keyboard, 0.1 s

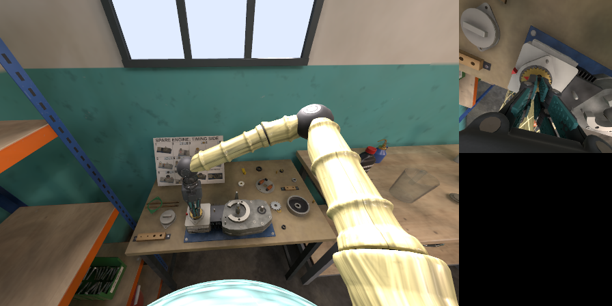R -157 647 401, 4 98 -20, 97 0 22, 7. Camera 1577, 0 61 79, 100 0 0

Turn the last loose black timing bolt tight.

> a3 w1 e11 x7
